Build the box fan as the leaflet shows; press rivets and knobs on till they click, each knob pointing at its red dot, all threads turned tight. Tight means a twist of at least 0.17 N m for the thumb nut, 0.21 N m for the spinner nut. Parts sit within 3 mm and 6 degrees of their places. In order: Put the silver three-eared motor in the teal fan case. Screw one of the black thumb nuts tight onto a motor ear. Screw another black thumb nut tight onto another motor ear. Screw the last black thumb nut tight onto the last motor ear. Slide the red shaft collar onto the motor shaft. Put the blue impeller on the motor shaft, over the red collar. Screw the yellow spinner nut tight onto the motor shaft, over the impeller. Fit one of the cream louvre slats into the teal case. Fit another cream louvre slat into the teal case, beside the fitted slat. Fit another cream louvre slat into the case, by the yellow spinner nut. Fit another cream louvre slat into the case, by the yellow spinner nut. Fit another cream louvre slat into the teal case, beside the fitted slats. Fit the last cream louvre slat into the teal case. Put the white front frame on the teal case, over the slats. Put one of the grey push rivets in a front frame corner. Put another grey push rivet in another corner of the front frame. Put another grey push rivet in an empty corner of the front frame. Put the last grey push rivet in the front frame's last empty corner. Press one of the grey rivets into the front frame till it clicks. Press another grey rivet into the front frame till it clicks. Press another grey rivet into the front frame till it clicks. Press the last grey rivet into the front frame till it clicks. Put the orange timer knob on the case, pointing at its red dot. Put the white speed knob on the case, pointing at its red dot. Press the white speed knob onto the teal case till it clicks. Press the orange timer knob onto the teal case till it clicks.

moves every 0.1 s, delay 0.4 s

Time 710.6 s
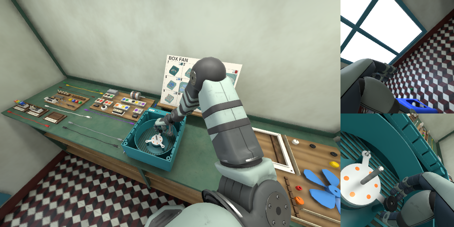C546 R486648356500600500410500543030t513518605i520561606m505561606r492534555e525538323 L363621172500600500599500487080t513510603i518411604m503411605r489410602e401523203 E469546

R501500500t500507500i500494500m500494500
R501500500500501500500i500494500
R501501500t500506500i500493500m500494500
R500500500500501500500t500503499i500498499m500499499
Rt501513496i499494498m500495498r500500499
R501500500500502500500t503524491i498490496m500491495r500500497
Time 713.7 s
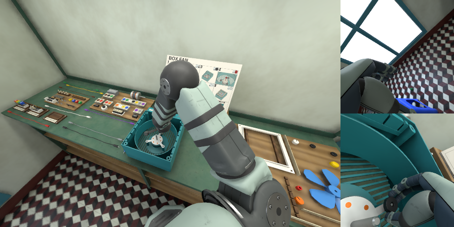C546 R486648357500600500485500599020t506522604i521554605m506555605r492536547e506536311 L364621172500600500599500487080t513510603i518411604m503411605r489410602e401523203 E469546

R502497499t504498500r500499505
hold
Rt501501501r500500502
R501497500t501502501i500499501m500499501
R502485499t501505500i500498500m500498500
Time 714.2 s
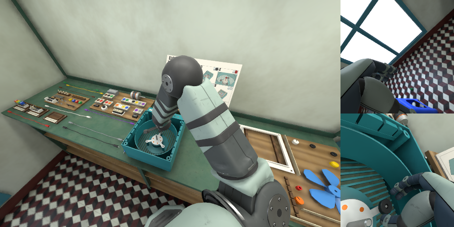C545 R486645357500600500485500599036t511515604i520562605m506563605r492534552e507533310 L364621172500600500599500487080t513510603i518411604m503411605r489410602e401523203 E469546

R503471496t502519496i499491499m500492498r500500499
R506460492t500504499i500497499m500498499r500500501
R508456489t500496500i500501500m500501500
R507461490t499490502
R506471492m500502501
R504485496
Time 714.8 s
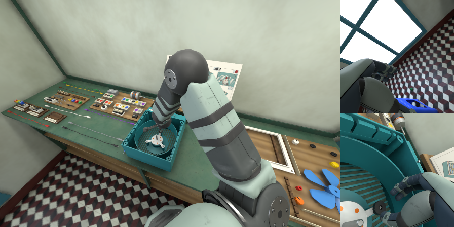C546 R487638356500600500485500599027t513521604i520560605m505561605r492534555e510528306 L364621172500600500599500487080t513510603i518411604m503411605r489410602e401523203 E469546

hold
hold
hold
R501499500 B499499499
B494494490
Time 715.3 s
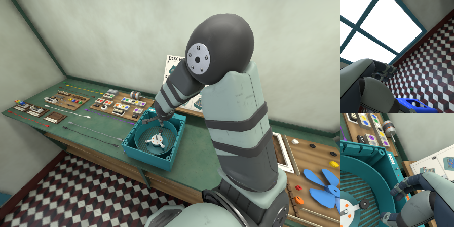C545 R489621352500600500485500599031t512517605i520561605m505561605r492534556e518515296 L363621173500600500599500487080t513510603i518411604m503411605r489410602e401523204 E469546

B485484473
B475474456
B468467445
B465465441
B467467444
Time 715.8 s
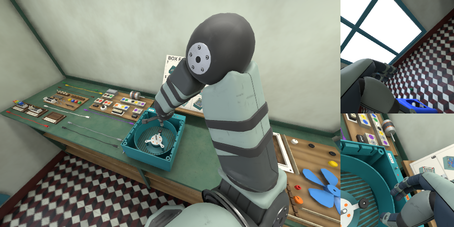C545 R489621352500600500485500599032t512517605i520561605m505561605r492534556e519515296 L364621172500600500599500487080t513510603i518411604m503411605r489410602e402523203 E469546

B473473454
B483483470
B493493486
B496492487
B490481473
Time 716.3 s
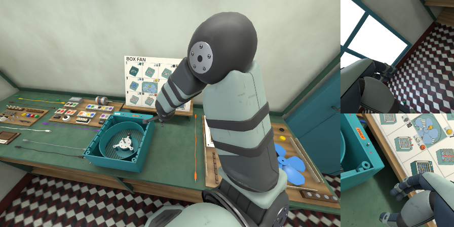C546 R489621352499600500485500599032t512517605i520561605m505561605r492534556e516515295 L363619172499600500599501487080t513510603i518411604m503411605r489410602e399523202 E469546

B482468455
B477460443
B475457440
B477461445
B482470457
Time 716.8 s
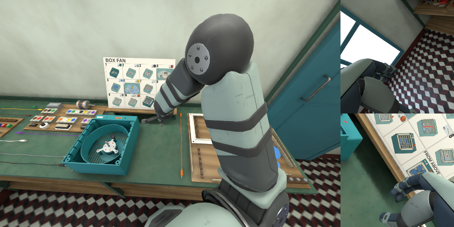C545 R490621353501600500485500599032t512517605i520561605m505561605r492534556e522515297 L365622173501600500599499487080t513510603i518411604m503411605r489410602e405523204 E469546

B489482474
R493499497
hold
hold
hold
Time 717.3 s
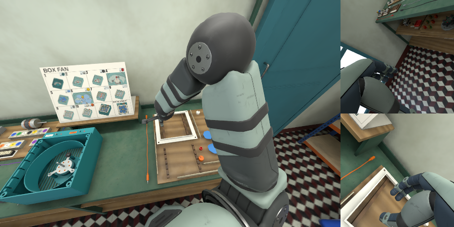C546 R488621352499600500485500599032t512517605i520561605m505561605r492534556e515515295 L362619172499600500599501487080t513510603i518411604m503411605r489410602e398523202 E469546

hold
hold
hold
hold
hold
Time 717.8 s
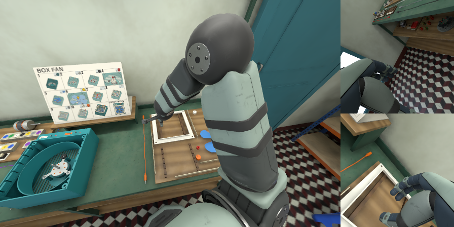C545 R489621352500600500485500599032t512517605i520561605m505561605r492534556e519515296 L364621173500600500599500487080t513510603i518411604m503411605r489410602e402523203 E469546

hold
E505502
E526509
E558520
E588531
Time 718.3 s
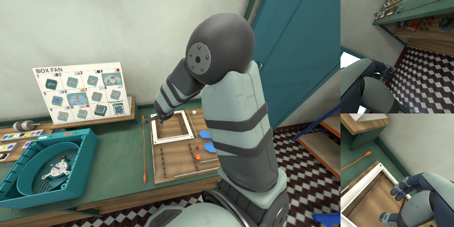C545 R489621352500600500485500599032t512517605i520561605m505561605r492534556e518515296 L364621172500600500599500487080t513510603i518411604m503411605r489410602e401523203 E469546

E604536
E600535
E576526
hold
hold
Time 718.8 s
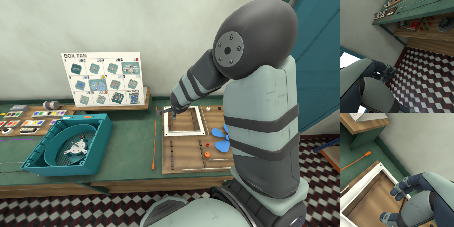C549 R513620353500600500505500600032t512517605i520561605m505561605r492534556e531514292 L355619201500600500595500468080t513510603i518411604m503411605r489410602e398522224 E480550

hold
hold
hold
hold
hold
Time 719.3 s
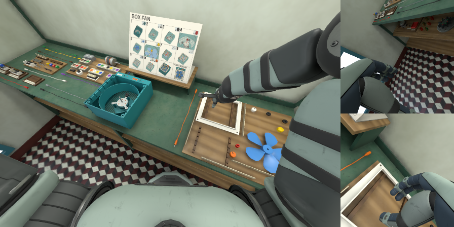C557 R557617342500600500541500591032t512517605i520561605m505561605r492534556e551511278 L354617259500600500576500435080t513510603i518411604m503411605r489410602e402519264 E502557

R517503501500501500500
R534507503500503500500
R545510504500504500500
R551511505500504500500
R553511505501504500500
R553510505501505500500
R552510504500505500500
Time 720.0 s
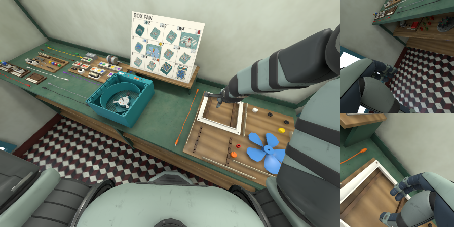C557 R565619342500600500544500590032t512517605i520561605m505561605r492534556e556512280 L355617260500600500576500435080t513510603i518411604m503411605r489410602e403519265 E502557

R552511504500504500500
R553511505501504500500
R553511505501505500500
R552511505500505500500
R552511505500504500500
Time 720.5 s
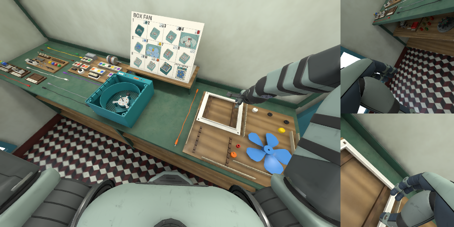C557 R593625345500600500551500586032t512517605i520561605m505561605r492534556e573519283 L354617260500600500576500435080t513510603i518411604m503411605r489410602e402519265 E502557

R552511505500504500500
R552511505501505500500
R552511505501505500500
R552511504500505499500
R550511505500504499500
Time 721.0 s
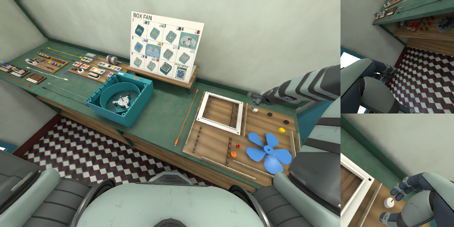C557 R621631348499600500558501581032t512517605i520561605m505561605r492534556e588529286 L354617260500600500576500435080t513510603i518411604m503411605r489410602e402519265 E502557

R546512505501504500500
R531516503501503500500
R515518501
R504511500
R500503499
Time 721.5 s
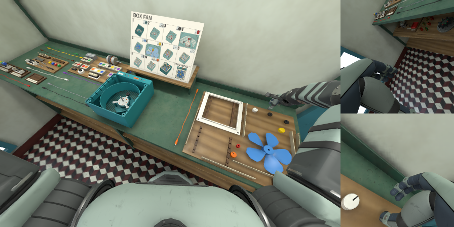C557 R649638351500600499565501576032t512517605i520561605m505561605r492534556e599546288 L354617260500600500576500435080t513510603i518411604m503411605r489410602e402519265 E502557

hold
hold
hold
hold
R499499500
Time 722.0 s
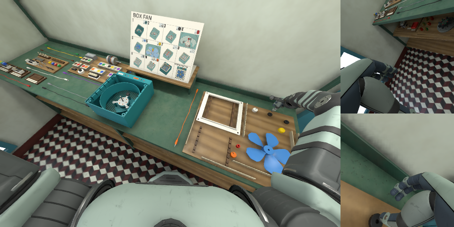C557 R658645352500600500567500574032t512517605i520561605m505561605r492534556e603557288 L354617260500600500576500435080t513510603i518411604m503411605r489410602e402519265 E502557

hold
R499498499
hold
hold
hold
R498490492
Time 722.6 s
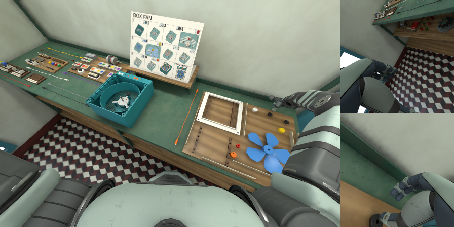C557 R658645352500600500567500574032t512517605i520561605m505561605r492534556e603557288 L354617260500600500576500435080t513510603i518411604m503411605r489410602e402519265 E502557

R496484485
R495495485
R497510489
R499512494
hold
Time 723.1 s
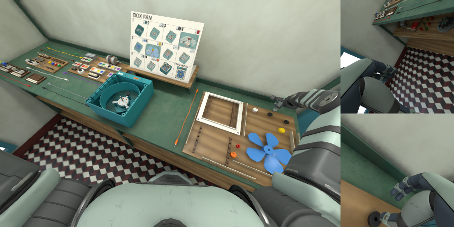C557 R657642350500600500567500574032t512517605i520561605m505561605r492534556e603554287 L354617260500600500576500435080t513510603i518411604m503411605r489410602e402519265 E502557

hold
hold
hold
hold
R500506499
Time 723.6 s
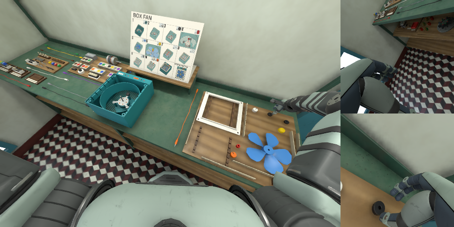C557 R656645347500600500567500574032t512517605i520561605m505561605r492534556e603552286 L354617260500600500576500435080t513510603i518411604m503411605r489410602e402519265 E502557

R499513498
R499515498
R500513499
R500512499
R500511499
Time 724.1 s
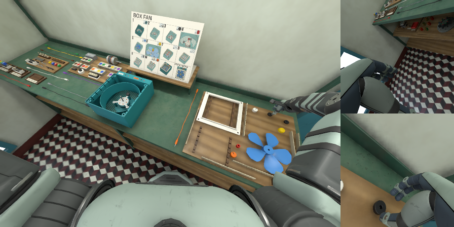C557 R656647347500600500567500574032t512517605i520561605m505561605r492534556e604553286 L354617260500600500576500435080t513510603i518411604m503411605r489410602e402519265 E502557

R499507499
hold
hold
R500499499
Rt500503500i500499500m500499500
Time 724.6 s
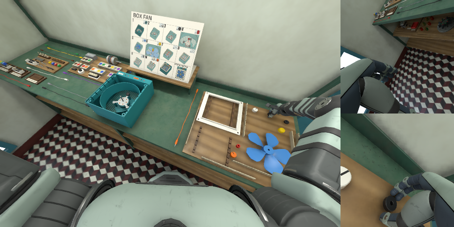C557 R656654346500600500567500574032t512517605i520561605m505561605r492534556e604558288 L354617260500600500576500435080t513510603i518411604m503411605r489410602e402519265 E502557

Rt500507500i500496500m500495500
Ri500492500m500492500
Rt500506500i500490500m500490500
Rt500505500i500496500m500495500
Rt500504499i500501500m500500499
Rt501511497i499500499m500499498r500500498
Rt502515495i499496498m500496497
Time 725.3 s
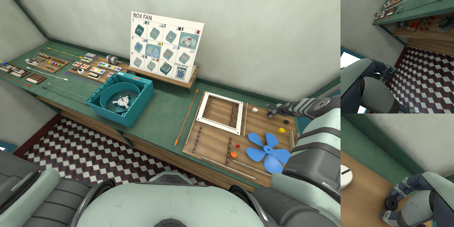C557 R656654346500600500567500574023t512522605i520558605m505557605r492534556e604559288 L354617260500600500576500435080t513510603i518411604m503411605r489410602e402519265 E502557

R500498500i499493498m500493498r500500497
R500490500i499491498m500492498
R499481499r500500498
R495475498500498500500i499492498r500500498
R488474497500495500500t501513496i499493498r500500498
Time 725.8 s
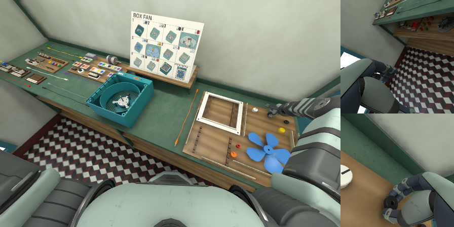C557 R656654346500600500567500574019t513525604i520556605m505556605r492534554e604559288 L354617260500600500576500435080t513510603i518411604m503411605r489410602e402519265 E502557

R474479496500488500500
R460485495500481500500r500500498
R452487495500477499500
R449487494500476499500
R448488494500476500500r500501498
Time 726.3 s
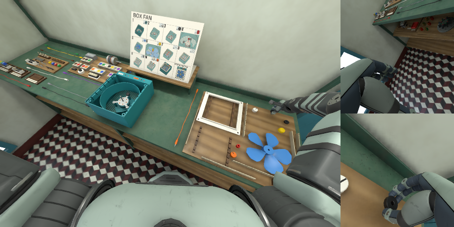C557 R654645346500600500565500576018t513524604i520555605m506555605r492534551e603550286 L354617260500600500576500435080t513510603i518411604m503411605r489410602e402519265 E502557

R448488494499476501500
R449488494499475500500
R449487494500475500500
R448487494500476501500r500501499
R448488494500476501500
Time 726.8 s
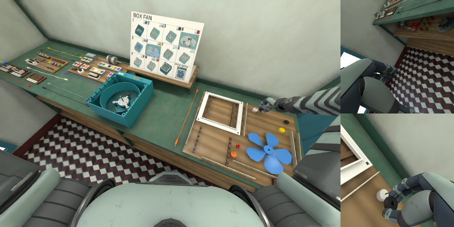C557 R628637344501600501528499596018t513524604i520555605m506555605r492534549e598535282 L354617260500600500576500435080t513510603i518411604m503411605r489410602e402519265 E502557

R449488494500475500500
R449488494500475500500
R449488494500476500500
R449488494500476500500
R449488493500476500500
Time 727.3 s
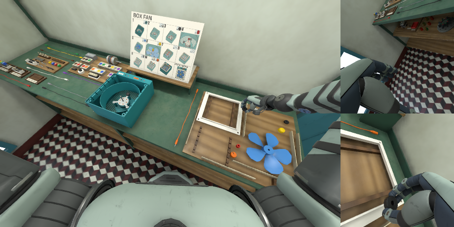C557 R600631341500600500482500598018t512524604i520555605m506555605r492536547e590526281 L354617260500600500576500435080t513510603i518411604m503411605r489410602e402519265 E502557

R448488493499475501500
R448487494499475501500
R450488495500476500500
R453489494500478500500
R459490494500480500500
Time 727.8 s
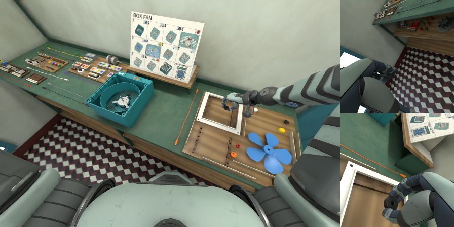C557 R572624338501600501440500580018t512524604i520555605m506555605r492536547e580520282 L354617260500600500576500435080t513510603i518411604m503411605r489410602e402519265 E502557

R469492496500485501500
R479494497500490501500
R490497498500495500500
R498499499500498500500
hold
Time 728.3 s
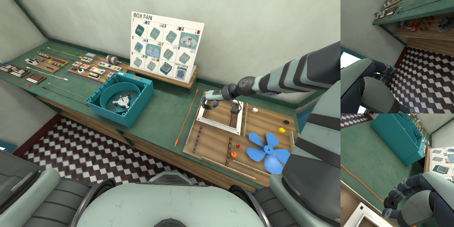C557 R545618336501600500412501547018t512524604i520555605m506555605r492536547e568517283 L354617260500600500576500435080t513510603i518411604m503411605r489410602e403519265 E502557

hold
R501499499
hold
hold
R502499498
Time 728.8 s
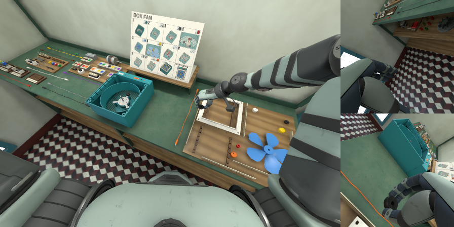C557 R539617335500600500407500538018t512524604i520555605m506555605r492536547e565517284 L354617260500600500576500435080t513510603i518411604m503411605r489410602e403519265 E502557

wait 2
R501500499
hold
Rt502513497m499493497 B502503504
B507514516
B513528532
B519540545
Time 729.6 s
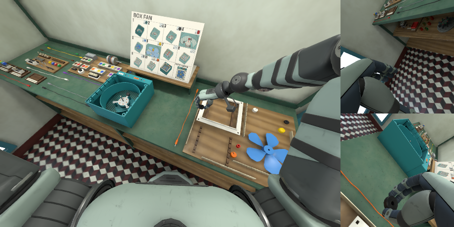C557 R540617335500600500407500538018t512524604i520555605m506555605r492536547e565517284 L354617260500600500576500435080t513510603i518411604m503411605r489410602e402519265 E502557

B522547553
B523549555
B521545552
B517537542
B511524528
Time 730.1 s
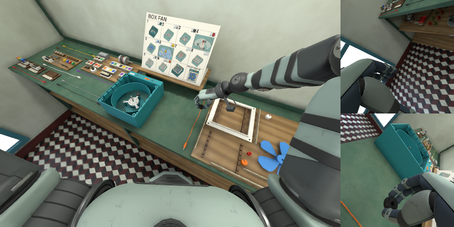C557 R538617336499600500407499538018t513524604i520555605m505554605r492536547e562517285 L353616260499600501576501435080t513510603i518411604m503411605r489410602e400519266 E502557

B505510512
R505500498 B505507511
B514516522
B524529538
B531539550
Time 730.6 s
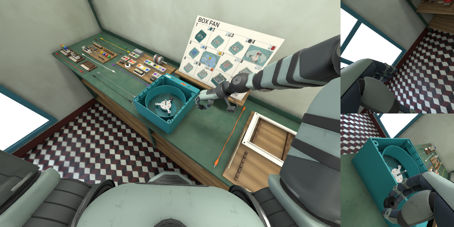C557 R541616334501600500407501538018t513524604i520555605m505554605r492536547e568517283 L356617259501600500576500435080t513510603i518411604m503411605r489410602e405519264 E502557

B534543555
B533542553
B528535545
B520524533
B509511517
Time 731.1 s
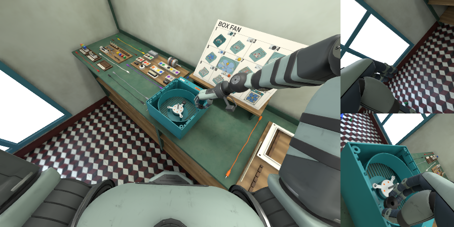C557 R538617336499600500407499538018t513524604i520555605m505554605r492536547e562517285 L353616260499600501576501435080t513510603i518411604m503411605r489410602e400520266 E502557

hold
hold
hold
hold
Rt500513496i499493498
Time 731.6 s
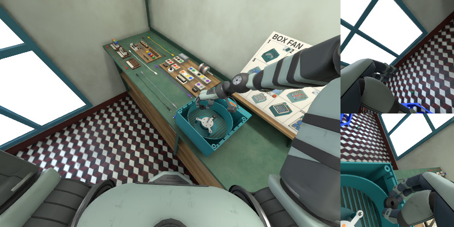C557 R541616334501600500407501538018t513524604i520555605m505554605r492536547e568517282 L356617259501600500576500435080t513510603i518411604m503411605r489410602e405519263 E502557

hold
hold
hold
hold
hold
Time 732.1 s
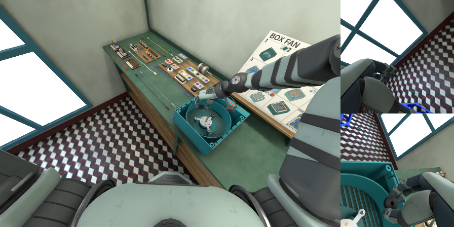C557 R539617335500600500407500538018t513524604i520555605m505554605r492536547e565517284 L354617260500600500576500435080t513510603i518411604m503411605r489410602e402519265 E502557

E490500
E466500
E432500
E399500
E375500
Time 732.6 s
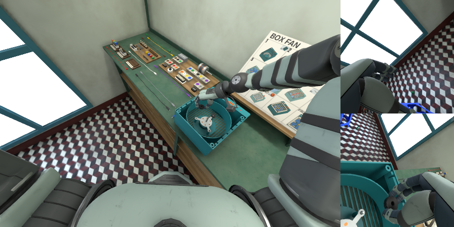C557 R539617335500600500407500538018t512524604i520554605m505554605r492536547e565517284 L354617260500600500576500435080t513510603i518411604m503411605r489410602e402519265 E502557

E362500
E362500
E376500
E403500
E439500
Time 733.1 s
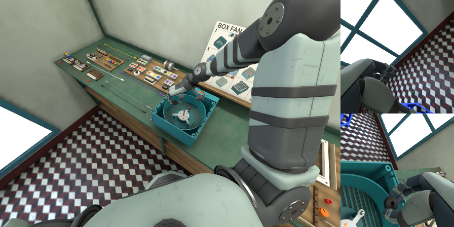C557 R499617342500600500400500501018t512524604i520554605m505554605r492536547e542517304 L355617204500600500595500467080t513510603i518411604m503411605r489410602e397519227 E480557

hold
Rt502513497m501494498
hold
hold
hold
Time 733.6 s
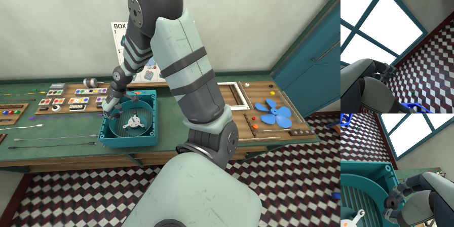C557 R436617321500600500418500443018t512524604i520554605m505554605r492536547e493517315 L398617125500600500596500528080t513510603i518411604m503411605r489410602e420519168 E445557

hold
R501514501
R500529501
R499538501t503514496i498493498
R500541502
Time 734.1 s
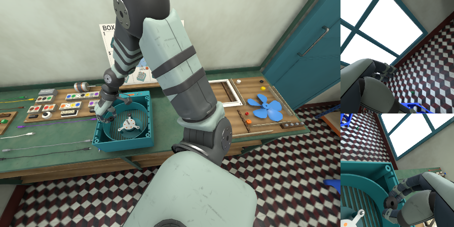C557 R432617319500600500420500439018t512524605i520554605m506555605r492536547e489517315 L403617121500600500595500532080t513510603i518411604m503411605r489410602e423519165 E443557

R501535501
R501524500
R502512500
hold
hold
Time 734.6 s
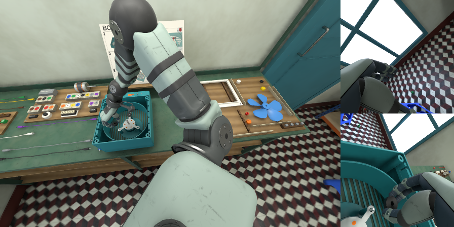C557 R432632319500600500420500439018t513524605i520555605m506555605r492536547e482527320 L403617121500600500595500532080t513510603i518411604m503411605r489410602e423519165 E443557

R501499500
R501500500
R500502499
R499504499
R500507499
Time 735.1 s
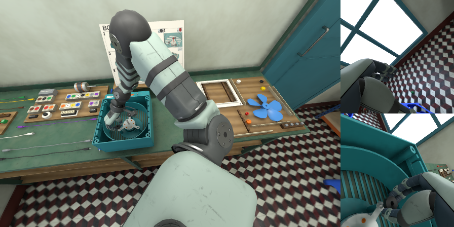C557 R432639319500600500420500439018t513524605i519555605m506555605r492536547e479532322 L403617121500600500595500532080t513510603i518411604m503411605r489410602e423519165 E443557

R501508500
R501509500
R501508500500503501500t500514496
R501505500500521501500
R501501500499541500500
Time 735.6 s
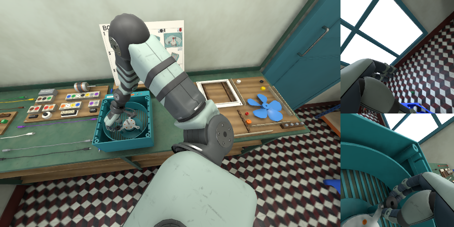C557 R431641319500600500420500439018t513524605i519555605m506555605r492536547e478533322 L403617121500600500595500532080t513510603i518411604m503411605r489410602e423519165 E443557

R501500500500551500500
R501501500500552500500
R501501500500547500500
R501501500500543500500t504514496m499494498e485495468
R501501500500542500500e487501478
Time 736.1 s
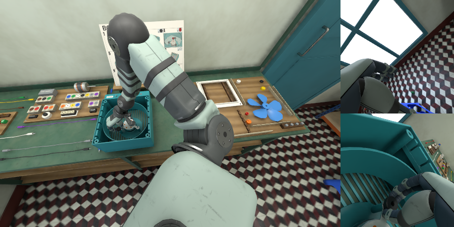C557 R431644319500600500403500476018t511524605i519554605m506554605r492536547e477533321 L403617121500600500595500532080t513510603i518411604m503411605r489410602e422519165 E443557

R501501500499542500500
R501501500499543500500e480510469
R501501500500547500500e482516482
R501501500500551500500e485522496
R501501500500552500500
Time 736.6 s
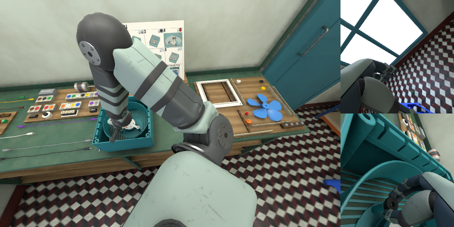C557 R431644319500600500418500557018t511524605i519554605m505554605r492536547e471528307 L403617121500600500595500532080t513510603i518411604m503411605r489410602e423519165 E443557

R501501500500553499500
R501501500499553499500
R501501500499553500500
R502501500499553500500
R502501500499553500500
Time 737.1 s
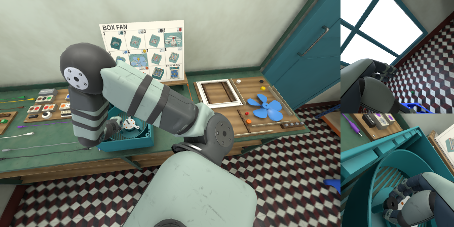C557 R431644319499600501494499600018t511523605i519554605m505554605r492536547e463536298 L403617121500600500595500532080t513510603i518411604m503411605r489410602e423519166 E443557

R501501500499552500500t505514496i500494498e489531496
R501501500498552500500e491527494
R501501499498552500500e494524498
R501501500499552500500e498522509
R501501500499552500500e503516523
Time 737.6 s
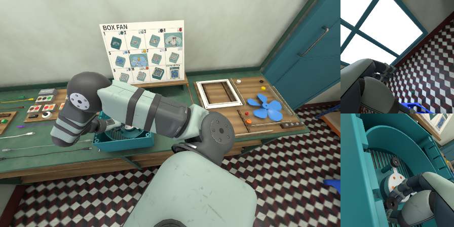C557 R431644319500600501580500560018t511523605i519554605m505554605r492536547e457550297 L403617121500600500595500532080t513510603i518411604m503411605r489410602e423519166 E443557

R502500501498552501500e510509536
R502500501498552501500e517506546
R502500501498549500500e523504552
R501500501499531500500
R501500500499512501500
